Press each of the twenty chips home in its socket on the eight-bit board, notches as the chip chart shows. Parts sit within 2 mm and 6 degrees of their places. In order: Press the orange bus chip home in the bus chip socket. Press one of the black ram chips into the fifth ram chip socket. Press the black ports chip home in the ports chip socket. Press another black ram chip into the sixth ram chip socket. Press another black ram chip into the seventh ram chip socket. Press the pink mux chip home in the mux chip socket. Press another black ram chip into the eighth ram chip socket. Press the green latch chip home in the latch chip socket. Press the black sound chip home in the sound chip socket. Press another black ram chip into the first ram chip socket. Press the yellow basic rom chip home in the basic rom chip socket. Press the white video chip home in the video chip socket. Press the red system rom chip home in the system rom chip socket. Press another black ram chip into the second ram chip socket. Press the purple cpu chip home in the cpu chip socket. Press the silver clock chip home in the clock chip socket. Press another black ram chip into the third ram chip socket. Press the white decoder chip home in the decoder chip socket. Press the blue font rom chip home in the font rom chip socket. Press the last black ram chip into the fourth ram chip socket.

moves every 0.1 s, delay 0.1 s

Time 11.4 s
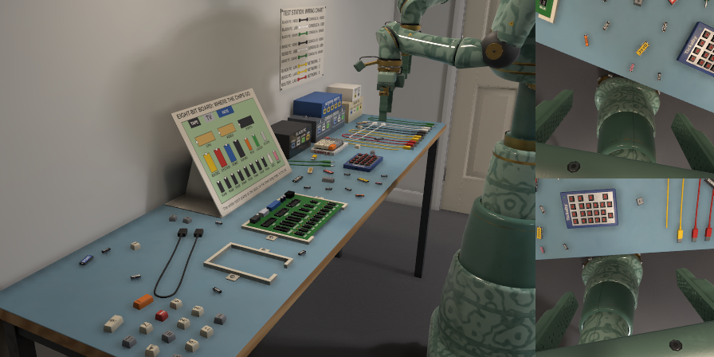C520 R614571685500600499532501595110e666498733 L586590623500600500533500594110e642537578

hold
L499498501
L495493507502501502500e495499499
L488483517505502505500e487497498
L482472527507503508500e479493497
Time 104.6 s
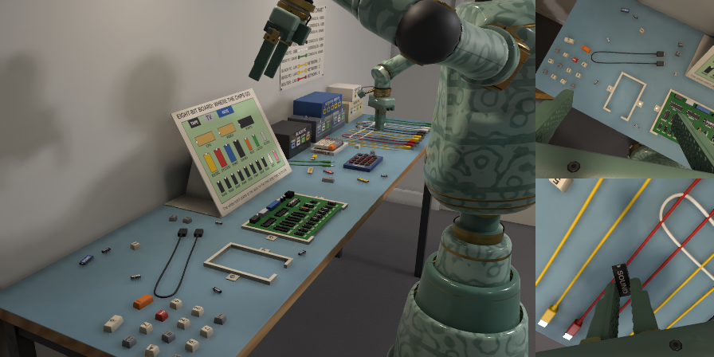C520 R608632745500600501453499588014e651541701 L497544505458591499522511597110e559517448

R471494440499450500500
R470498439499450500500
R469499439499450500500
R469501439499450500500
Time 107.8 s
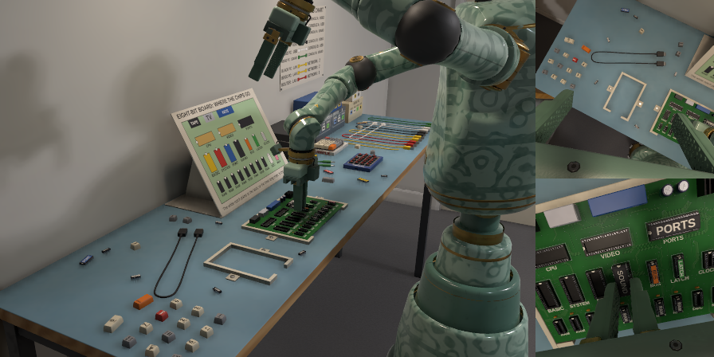C520 R522638564500600500547500588014e564558617 L497544505458591500522511597110e559517448

hold
hold
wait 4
R503501500
R504502499
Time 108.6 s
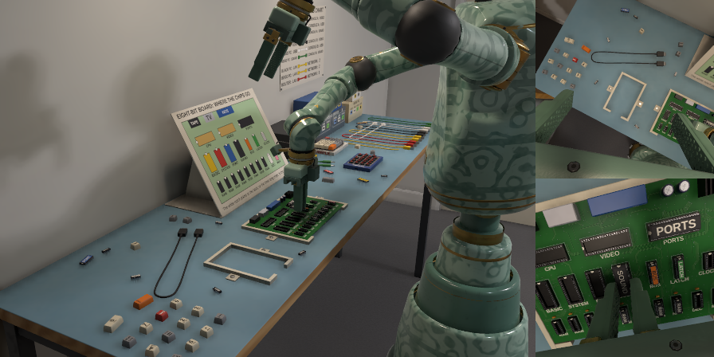C520 R522639564500600500547500588014e564558618 L497544505458591500522511597110e559517448

R504503498
R503503498
R502504499
R501504500
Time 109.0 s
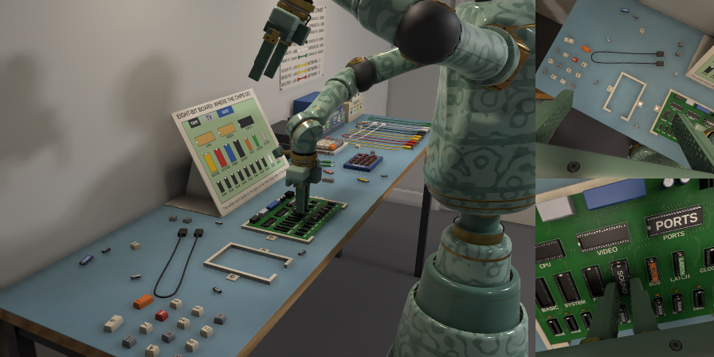C520 R524640564500600500547500588014e565559618 L497544505458591500522511597110e559517448

R501503500
R501503500
hold
hold
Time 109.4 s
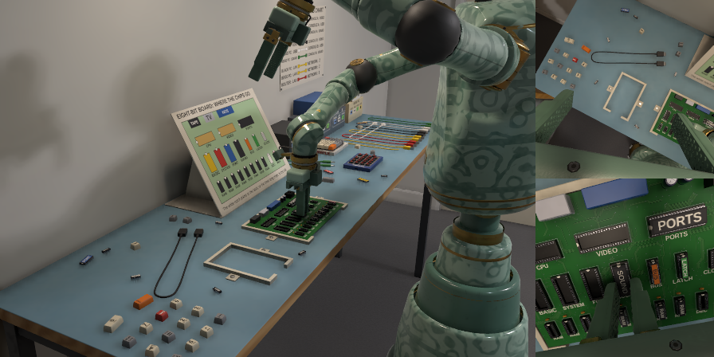C520 R524641564500600500547500588014e565560617 L497544505458591500522511597110e559517448

R500504500
R500508500
R500512500
R501515501
R501516501
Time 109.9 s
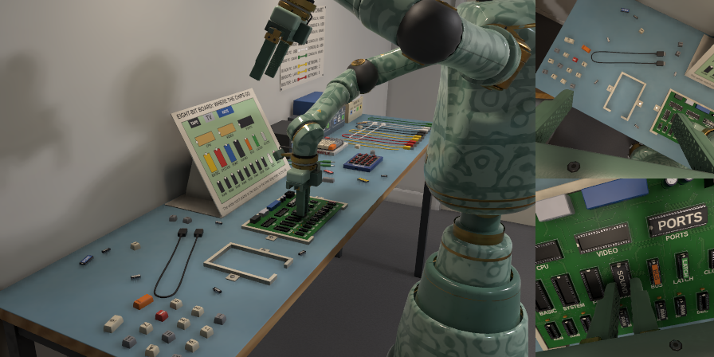C520 R524642564499600500547500588014e565560616 L498544505458591500522511597110e559517448

hold
hold
R501508500
R501502500500500499510
R501501500500500499508
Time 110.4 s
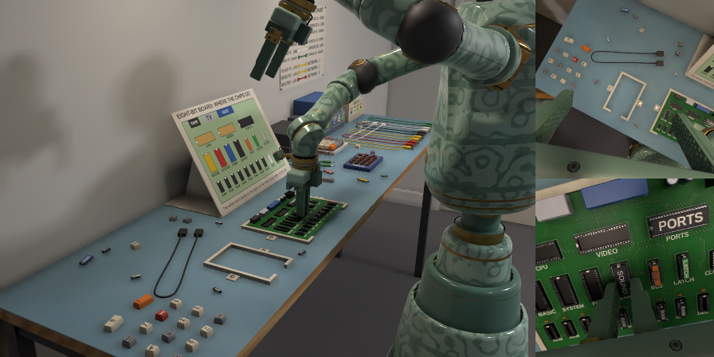C520 R524642564499600500547500588014e565560616 L497544505458591500522511597110e559517448

hold
R501498500
R500497500 L502501500499501500460
R500492500 L503511501496507499460
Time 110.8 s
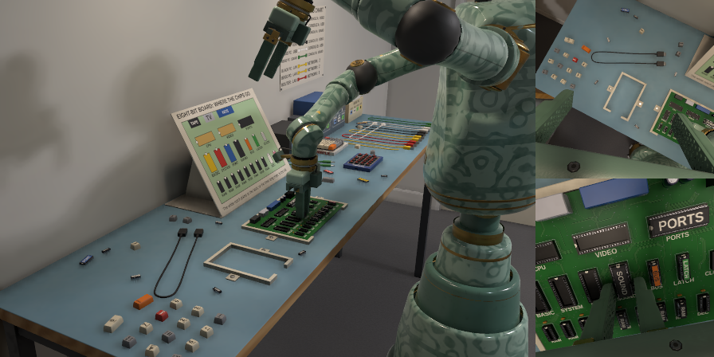C520 R524642564500600500547499588022e565560617 L497544505458591500522511597110e559517448

R500485501e498495508 L506523502493515497460
R501476505500500501500e496488516 L510535504490524494460
R502468512501500503500e493480523 L513544506488530493460
R504462523502500503500e494473534 L515552506487533493486
